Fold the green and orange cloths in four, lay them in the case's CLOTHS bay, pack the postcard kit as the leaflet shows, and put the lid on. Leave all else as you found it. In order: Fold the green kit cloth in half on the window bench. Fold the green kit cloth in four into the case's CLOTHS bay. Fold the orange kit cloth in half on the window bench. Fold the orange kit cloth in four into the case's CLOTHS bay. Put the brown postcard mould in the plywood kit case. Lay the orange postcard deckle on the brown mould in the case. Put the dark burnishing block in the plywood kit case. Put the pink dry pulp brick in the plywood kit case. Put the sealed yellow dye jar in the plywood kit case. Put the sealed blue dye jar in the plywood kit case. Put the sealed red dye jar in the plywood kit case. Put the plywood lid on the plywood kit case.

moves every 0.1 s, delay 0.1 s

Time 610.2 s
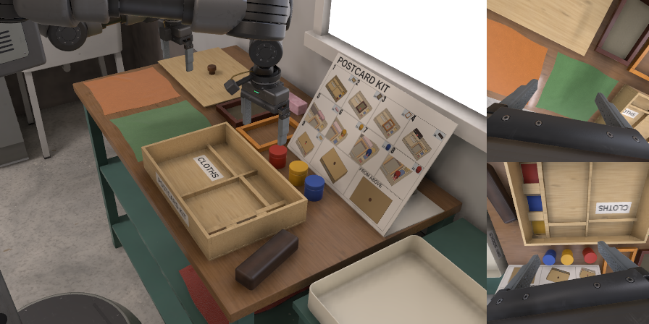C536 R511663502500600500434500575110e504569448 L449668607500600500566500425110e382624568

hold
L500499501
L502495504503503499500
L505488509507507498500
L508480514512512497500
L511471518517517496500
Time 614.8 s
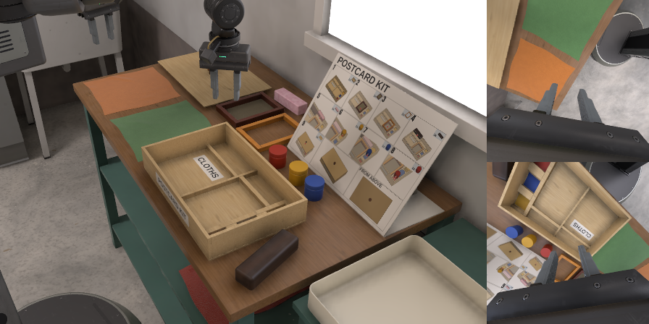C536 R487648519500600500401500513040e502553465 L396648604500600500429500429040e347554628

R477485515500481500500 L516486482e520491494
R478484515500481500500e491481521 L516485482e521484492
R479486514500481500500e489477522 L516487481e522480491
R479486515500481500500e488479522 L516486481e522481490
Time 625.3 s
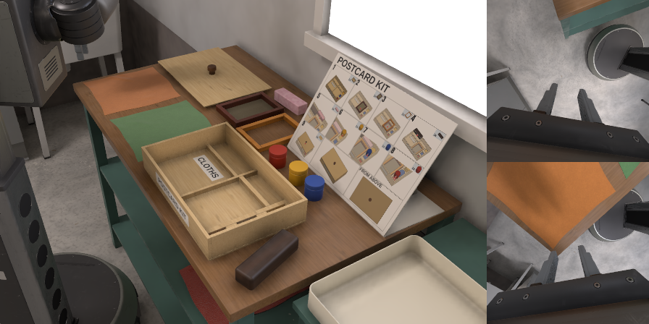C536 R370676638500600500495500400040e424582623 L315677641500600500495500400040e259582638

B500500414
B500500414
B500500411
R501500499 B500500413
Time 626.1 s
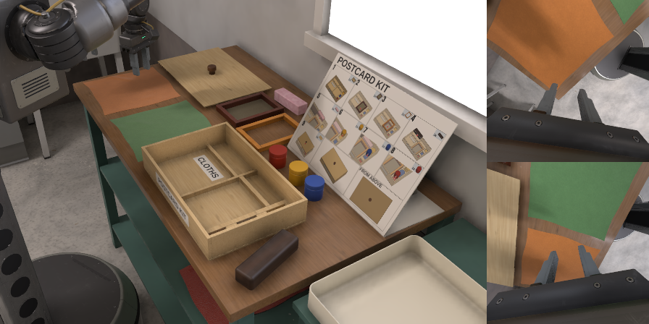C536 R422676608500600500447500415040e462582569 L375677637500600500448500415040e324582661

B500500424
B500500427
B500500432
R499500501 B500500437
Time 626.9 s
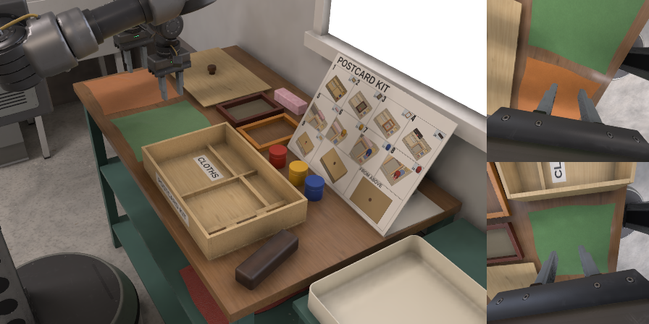C536 R449676569500600500419500442040e470583517 L417677614500600500419500441040e379582655

B500500469
R499499501 L499500501 B500500476
B500500483
L499500502 B500500491
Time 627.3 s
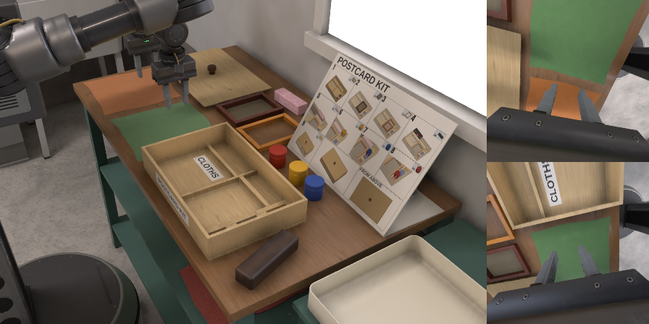C536 R453676558500600500413500450040e469583505 L425677605500600500414500450040e392582650

R500500501 L499500501
hold
hold
hold
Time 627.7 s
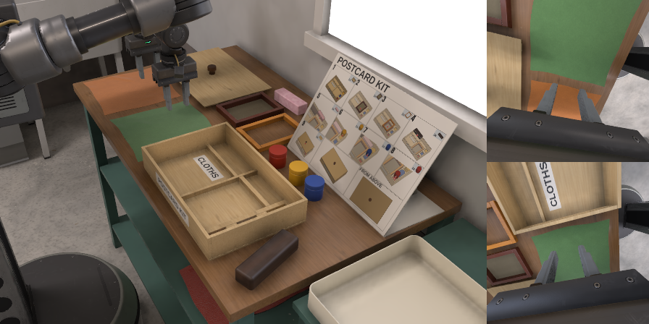C536 R453676556500600500412500452040e468583503 L426677604500600500413500451040e394582650

hold
R499502499 L499501499
R497505499 L497504499
R497510499 L496509499
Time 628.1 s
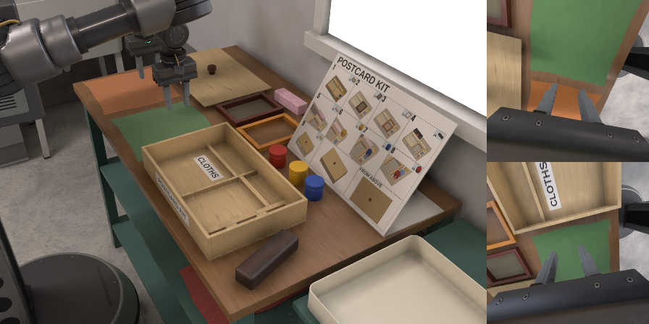C536 R453677556500600500412500452040e468583503 L426677604500600500413500451040e394582650

R497514499 L496514499
R497519499500499500500 L497519499
R497523499 L497524498
R497529499 L497529498
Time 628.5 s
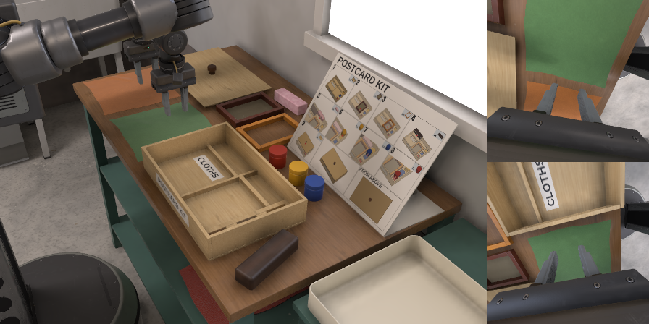C536 R452682556500600500413500451040e469587504 L425682604500600500413500451040e395587650

R497534499 L496533499
R497540499 L496539499
R498540499e500527506 L497540499e506527495
R499527499 L498527500e504517496
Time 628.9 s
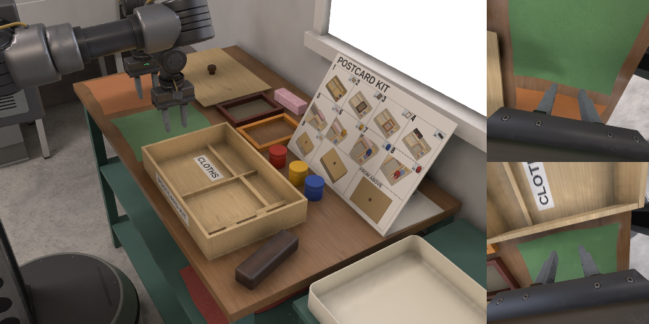C536 R450696556500600500413500451040e470598506 L423696603500600500413500451040e397597650

L499510500e501508498
R499500499 L499500499500500500500
hold
hold
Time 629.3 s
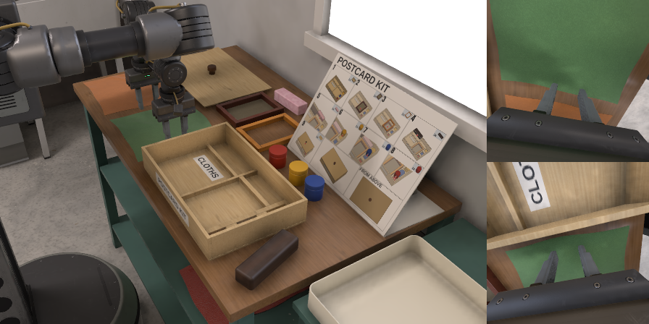C536 R450703555500600500413500451040e469602507 L423703603500600500413500451040e398602649

hold
R499509499 L501509500
R498517497500501500500 L501517499500501500500
R499518497 L500518499
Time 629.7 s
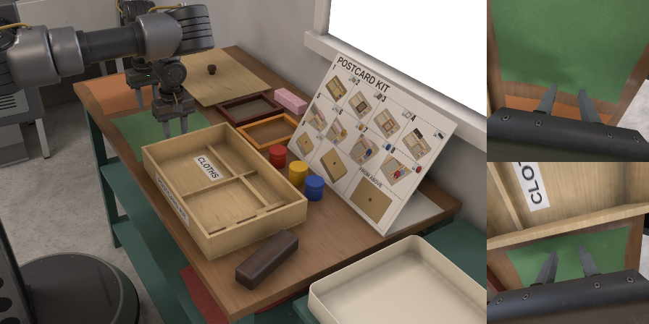C536 R450704555500600500413500451040e469603507 L423704603500600500413500451040e398603649

R500512499500501500492 L500512499500501500492
R500506501 L500506500
R499502501500500500490 L499502501500500500484
R499502502 L499502502
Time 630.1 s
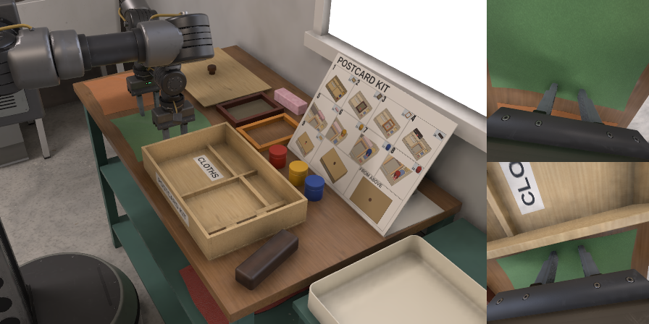C536 R450709555500600500412500452040e469607507 L423709603500600500412500452038e398607648

R499502502500500500490 L499502502500500500490
R499502502500500500490 L499502503500500500490
R499502502500500500490 L498502503500500500494
R499502502
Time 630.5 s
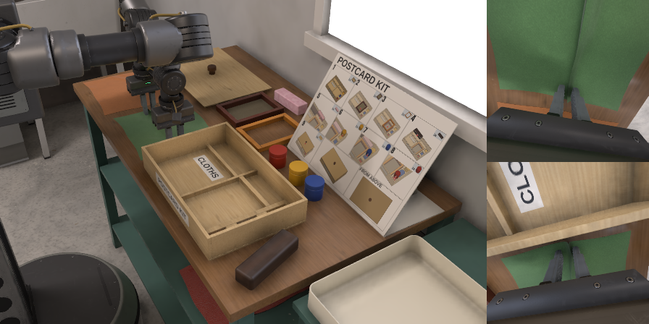C536 R449709555500600500412500452020e469607508 L423709603500600500412500452014e398607648

R498502503500500500490 L499502503500499500495
L499502503
R498502503 L499502503
R499502502501500500493
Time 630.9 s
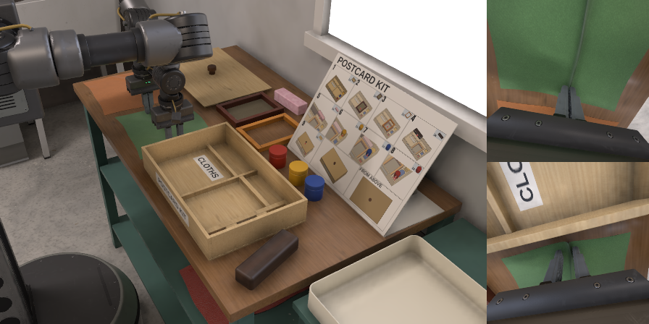C536 R449709556500600500412500452013e469607509 L423709604500600500413500452002e397607649

R499499501501500500495 L500499501500501501500
R496484498500504500500 L503484503500505501500
R492467497500509500500 L506467504500509500500
R483457497500512500500 L503457505500512500500e495462504
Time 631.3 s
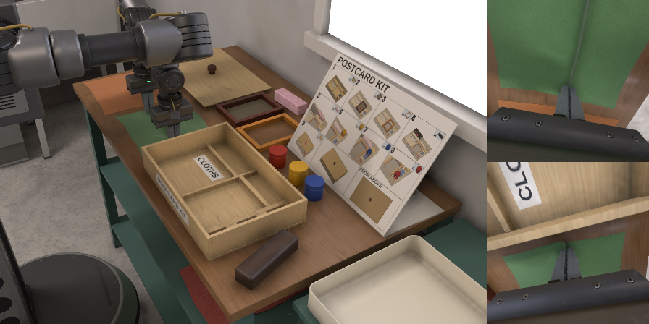C536 R448707556500600500411500454002e469606508 L423707605500600500411500454002e397605650

R474459497500513500500 L498458506500513500500
R467464498500515500500e494474509 L494464507500515500500
R462471499500516501500 L490471508500516500500
R458476502499515501500e486475522 L487477508500515500500
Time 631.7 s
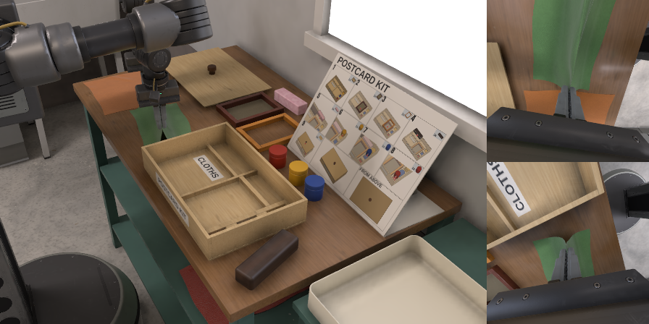C536 R439690555501600501404501471002e468595509 L423690607500600500404500471002e394591652

R456478502499515500500e481472528 L486478508500515500500
R454479503499515500500e479476530 L484480507500515501500
R454480504500516501500e478482528 L484480506500516501500
R454481505500516501500 L485480505500516500500
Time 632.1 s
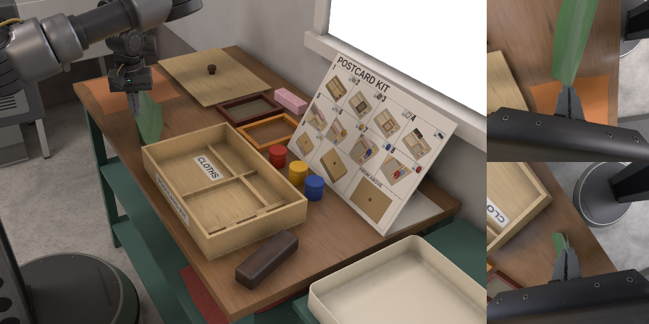C536 R421681556501600500400501493002e461585519 L417681610500600500400500493002e388584656

R459482505500514500500 L486482503500514500500
R473488503500509500500 L491488502500509500500
R489496501 L496496501
R499500499500501501500
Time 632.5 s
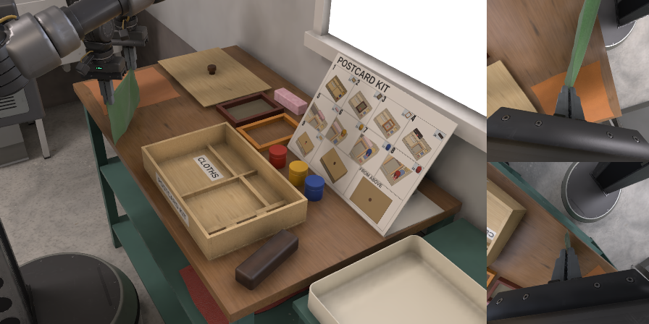C536 R405674557501600500401501512002e452579529 L412674612500600500401500512002e383578659

R502501499
hold
hold
hold
